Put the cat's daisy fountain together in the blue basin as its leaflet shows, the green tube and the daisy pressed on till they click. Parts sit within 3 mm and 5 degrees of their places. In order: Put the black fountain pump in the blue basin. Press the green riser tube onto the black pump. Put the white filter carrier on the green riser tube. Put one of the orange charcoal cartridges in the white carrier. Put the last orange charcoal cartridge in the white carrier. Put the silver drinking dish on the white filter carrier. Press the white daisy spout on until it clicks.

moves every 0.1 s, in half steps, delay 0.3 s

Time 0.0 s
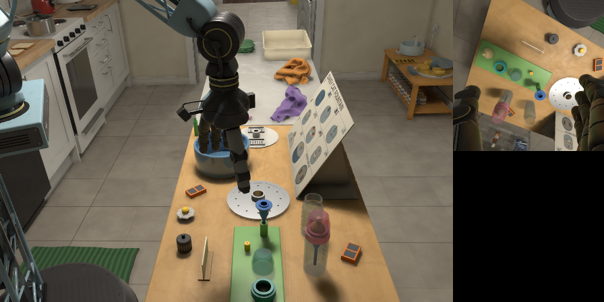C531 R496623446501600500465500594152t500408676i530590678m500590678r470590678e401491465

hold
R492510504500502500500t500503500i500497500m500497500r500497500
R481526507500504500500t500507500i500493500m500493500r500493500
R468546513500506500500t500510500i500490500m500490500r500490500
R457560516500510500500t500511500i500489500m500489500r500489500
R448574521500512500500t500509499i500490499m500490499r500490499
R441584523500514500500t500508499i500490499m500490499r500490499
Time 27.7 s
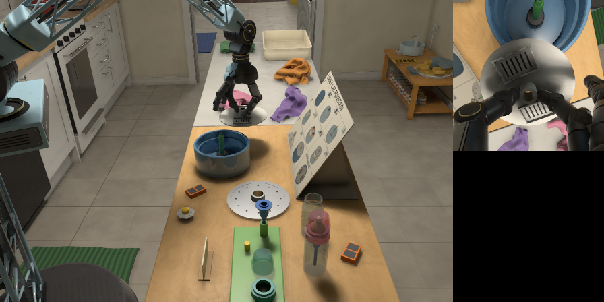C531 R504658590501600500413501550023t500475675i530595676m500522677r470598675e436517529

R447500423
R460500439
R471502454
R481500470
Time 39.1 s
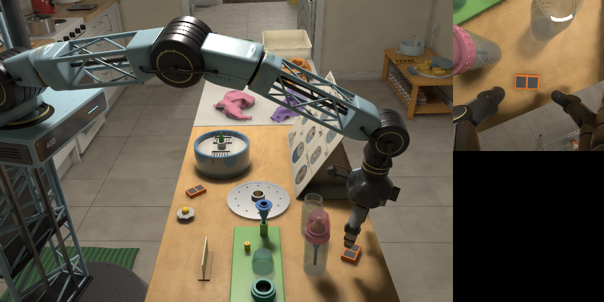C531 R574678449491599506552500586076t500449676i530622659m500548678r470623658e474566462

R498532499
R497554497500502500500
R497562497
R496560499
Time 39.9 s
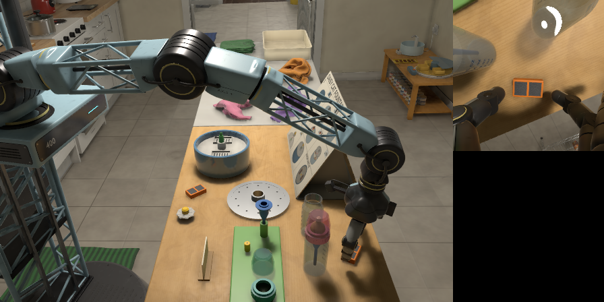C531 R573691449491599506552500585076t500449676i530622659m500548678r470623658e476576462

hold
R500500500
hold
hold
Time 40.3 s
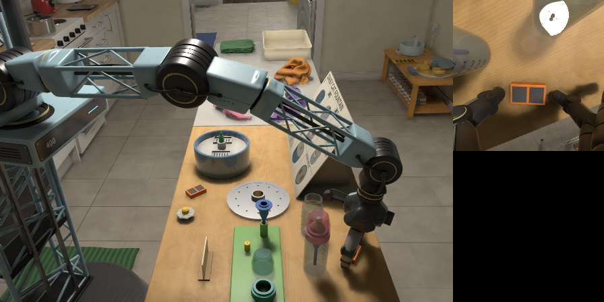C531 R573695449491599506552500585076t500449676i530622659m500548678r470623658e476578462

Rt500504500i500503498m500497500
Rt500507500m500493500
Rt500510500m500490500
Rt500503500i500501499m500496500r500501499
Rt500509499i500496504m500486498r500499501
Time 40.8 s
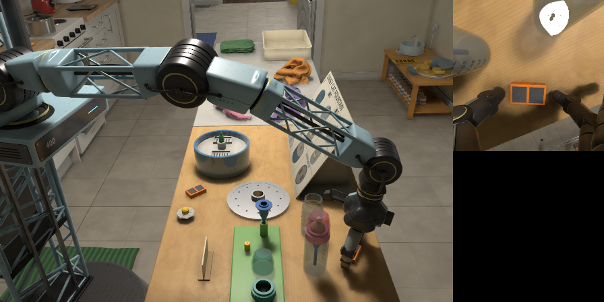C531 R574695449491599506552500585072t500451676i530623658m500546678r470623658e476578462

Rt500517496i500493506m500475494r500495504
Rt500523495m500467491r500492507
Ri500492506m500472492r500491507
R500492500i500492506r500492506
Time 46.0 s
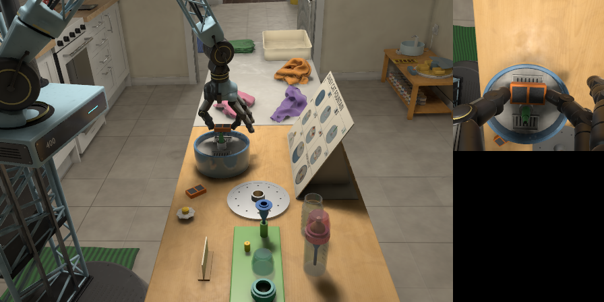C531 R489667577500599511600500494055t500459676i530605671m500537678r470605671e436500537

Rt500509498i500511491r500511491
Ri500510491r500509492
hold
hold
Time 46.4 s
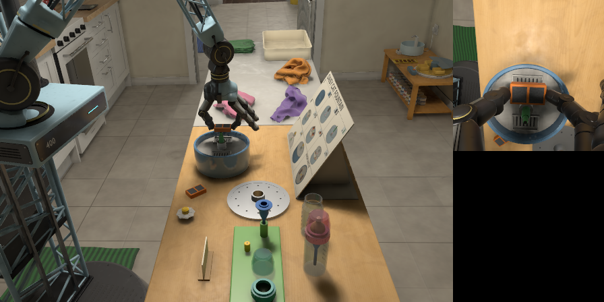C531 R489667577500599511600500494055t500459676i530619662m500537678r470620661e436500537

R498512499501500498500
R496526499503500497500
R496538499503500497500
R497540497503500497500
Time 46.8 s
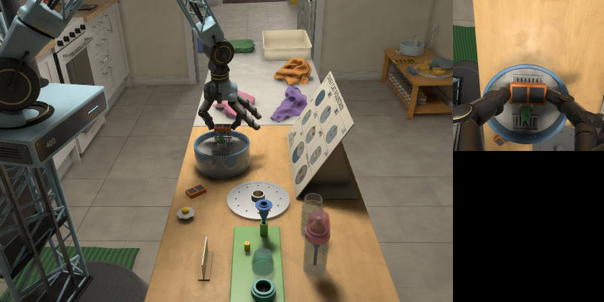C531 R489667577500599511600500494055t500459676i530625656m500537678r470620662e436500537

R497538497
R498532499
R500522500
R498514499
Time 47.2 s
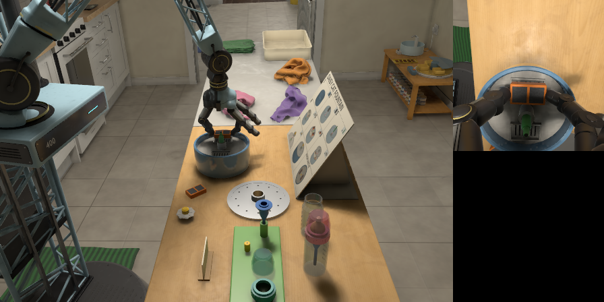C531 R488675577502599512600498494055t500459676i530625656m500537678r470620662e441505538

hold
Ri500499502r500505496
hold
Ri500500501
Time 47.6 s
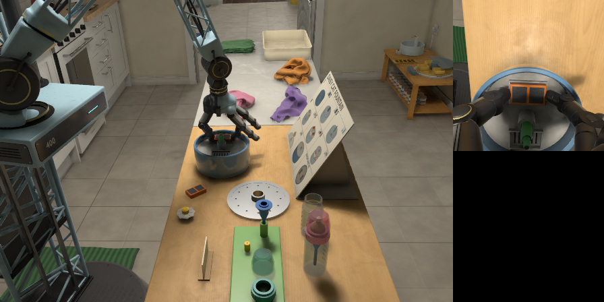C531 R488678577503599513600498494055t500459676i530625656m500537677r470620662e443507539

Ri500501499r500504496
R498502499i500502498r500504496
R500496497i500503497r500504496
R501494498
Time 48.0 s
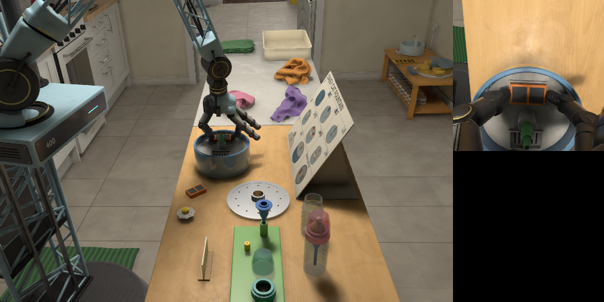C531 R488678577503599513600498494055t500459676i530625657m500537677r470623659e443507538

R501496498
R500500500
R498504499502498501500
R498504499
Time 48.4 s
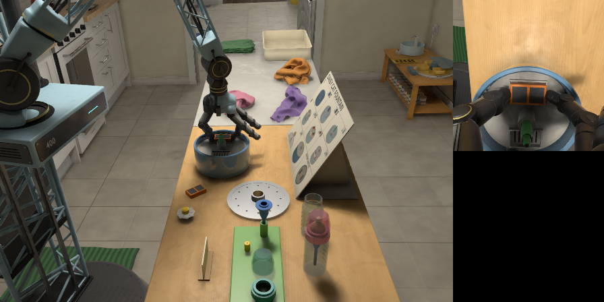C531 R488677577503599513600498494055t500459676i530626656m500537677r470623658e442506538

R501502498
hold
hold
Rt500504499i500501499m500493499r500502498
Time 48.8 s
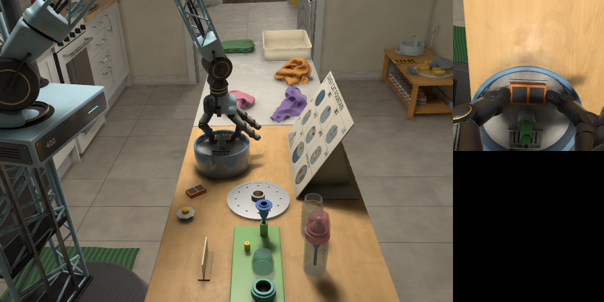C531 R488678577502599513600499495055t500459676i530626656m500537677r470623658e443507537

R500500500t500501500i500501500m500499500r500501500
Rt500499500m500501500
hold
Rt500499500m500501500r500500501
R500496500t500499500m500501500r500498503
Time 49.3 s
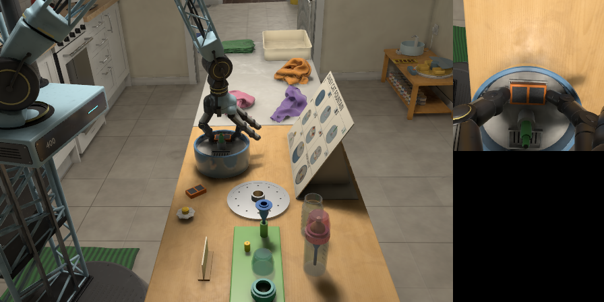C531 R488678577502599513600499495056t500458676i530626656m500538678r470623659e443507537

R498478499t500495500m500505500r500499502
R498458499t500490500i500499501m500510500r500501499
R500434500t500491500m500509500
R500422497500504500500t500495500
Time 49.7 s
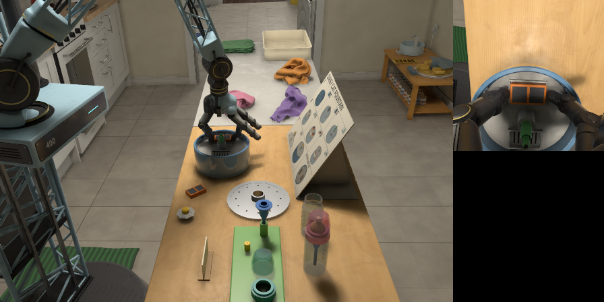C531 R488678577502599513600499495059t500457676i530626656m500540678r470623658e443507537

R496426486497518500500r500502498
R488444471497536500500
R482474459496552502500r500503497
R479500451496562502500
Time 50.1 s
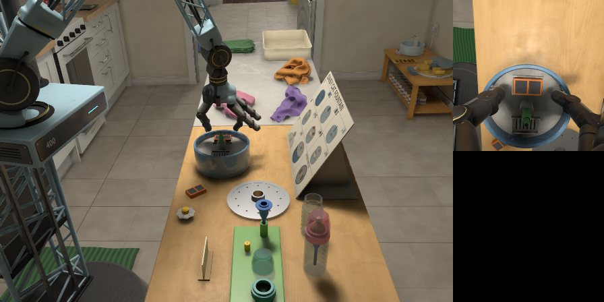C531 R488664576503599513600498493076t500449676i530625656m500549678r470622659e433496534

R478514445496566502500
R478516445496566502500r500504496
R478514445496564502500
R476514445496564502500
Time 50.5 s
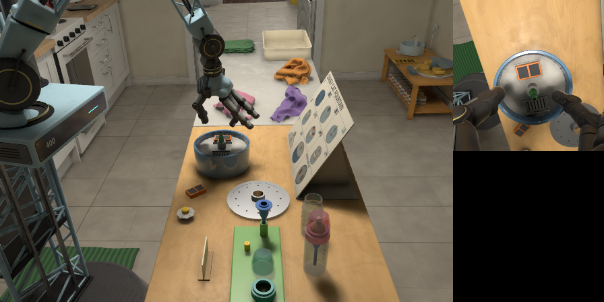C531 R485660568506599510590499457076t500449676i530625657m500549678r470622660e426492537

R477512447497566503500
R477512444497566503500
R478512442497564503500
R478512445497564503500
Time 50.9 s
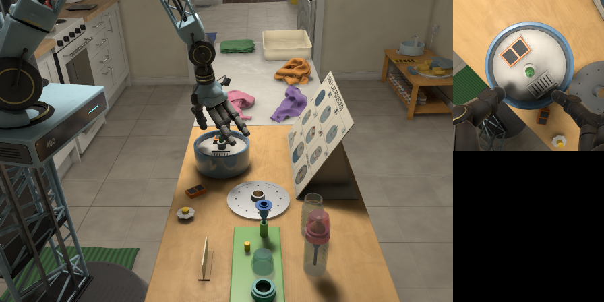C531 R481662558507600506567499425076t500449676i530625657m500549678r470622659e423491540

R477510447497564503500
R478510445499564504500
R477510444499566504500
R480510443499566504500
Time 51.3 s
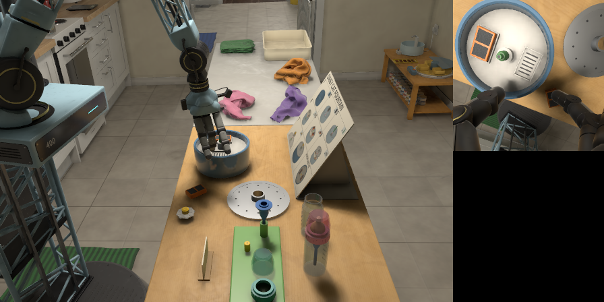C531 R476665547507600502526500404076t500449676i530625657m500549678r470622659e422492543

R478512445499564504500
R478514445500564503500
R480520446500564503500
R480524452500562503500
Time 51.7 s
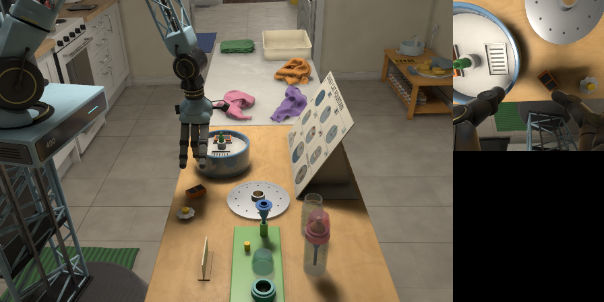C531 R471667535503600499475500403076t500449676i530625657m500549678r470622659e423493544

R484530466500556503500
R491534477502548501500
R495530488502534501500
R498522493502524501500
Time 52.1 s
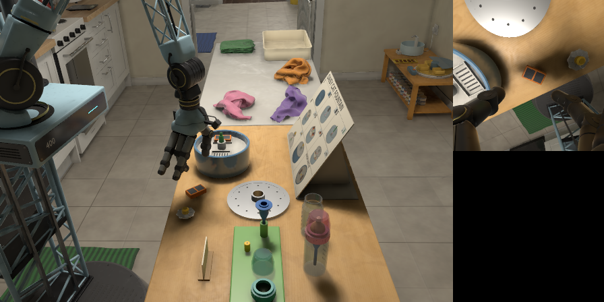C531 R467672525501600499436500423076t500449676i530625657m500549678r470622659e428496542

R500510500500512500500
R500504500
R500500500500500500500
hold
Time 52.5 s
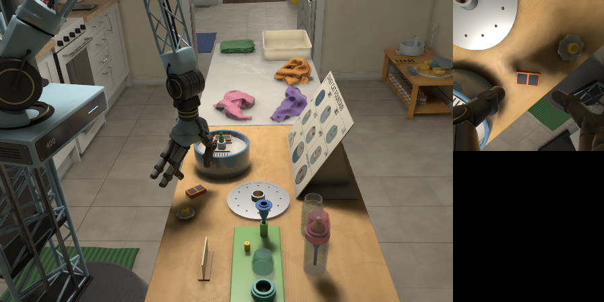C531 R467677522500600500420500440076t500449676i530625657m500549678r470622659e433499541

hold
R500516500
R499536502500502500500
R497556500
R499564502
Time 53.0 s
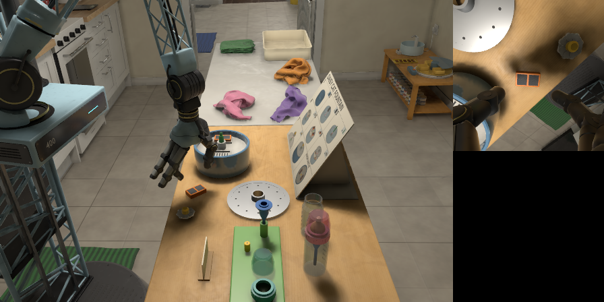C531 R467677522500600500420500441076t500449676i530625657m500549678r470622659e434499541

R499562502
R499552502
R499536502
R499524502
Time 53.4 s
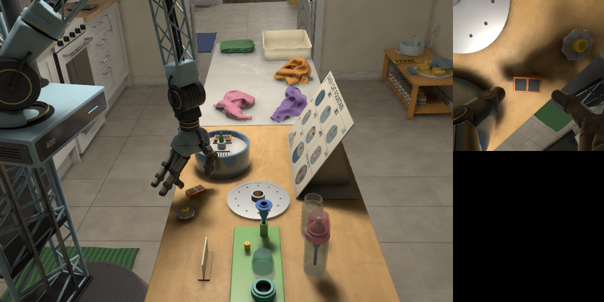C531 R466689523500600500419499441076t500449676i530625657m500549678r470622659e446508534

hold
R500504500
hold
hold
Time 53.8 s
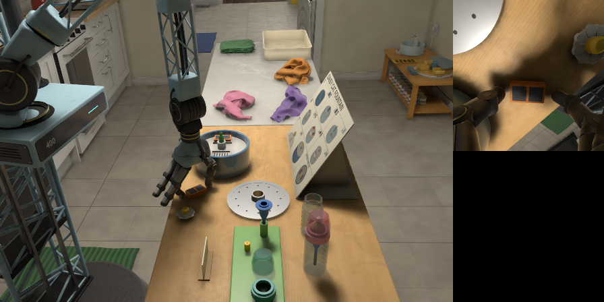C531 R466696523500600500419499441076t500449676i530625657m500549678r470622659e452512527

hold
Rt500504500m500496500r500503497
Rt500507500m500493500
Rt500510500m500490500
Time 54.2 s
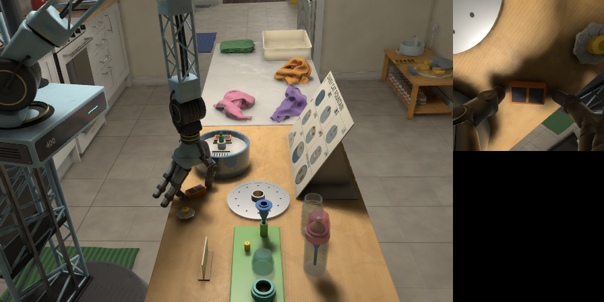C531 R466696523500600500419500441076t500449676i530625657m500549678r470622659e452512526

Rt500502500i500499501m500497500r500503497
Rt500509499i500497503m500487498r500501499
Rt500502500i500499500m500499500r500504497
Rt500501500
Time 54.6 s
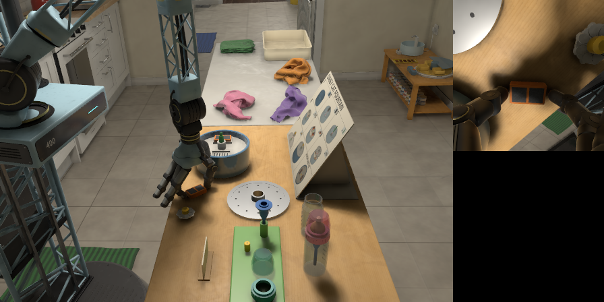C531 R466696523500600500419500441062t500456676i530625657m500541678r470621660e452512526

Rt500508499i500499500m500489498r500502498
Rt500516497i500494505m500475494r500496503
Rt500521495m500468491r500493506
R500492500t500519495i500492506m500472492r500492506
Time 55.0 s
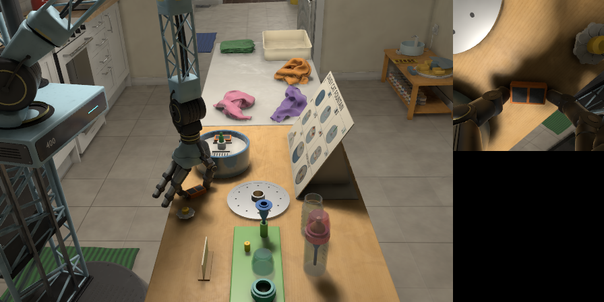C531 R466696523500600500419500441057t500458676i530623658m500539677r470623658e452512526

R500478500t500519496i500492506m500474493r500492506
R499462502500494500500t500516497i500492505m500478495r500492506
R496454502500480500500t500514498i500492505m500480496r500492505
R492450509500464500500t500513498i500492505m500482496r500492505
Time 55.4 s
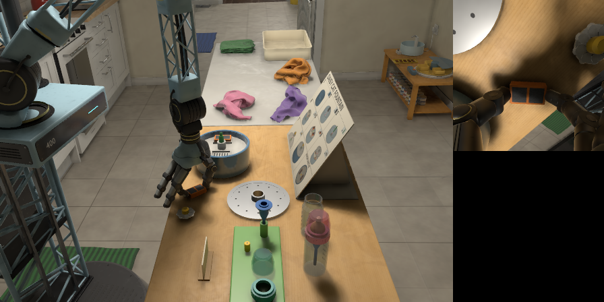C531 R466695523500600500419500442054t500459675i530616664m500536677r470616664e451512527

R486448517500448500500t500511498i500492505m500483496r500492505
R478450529500438500500t500510498i500492504m500485497r500492505
R470456538500432500500t500509498i500492504m500486497r500492504
R468464544500432500500i500493504m500487497r500495502
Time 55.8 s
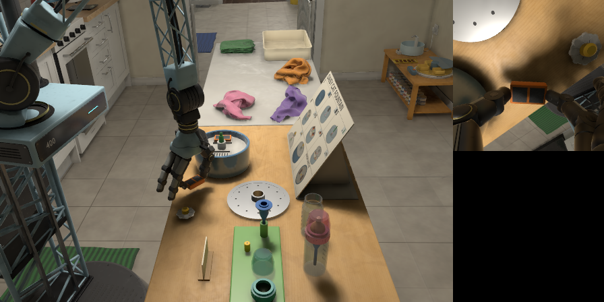C531 R465684525500600500434500425054t500460676i530605671m500537678r470606671e440503534

R467470548500434500500t500508499r500497501
R469474552499434502500i500496502r500496501
R472474555499432502500
R481474557502432501500
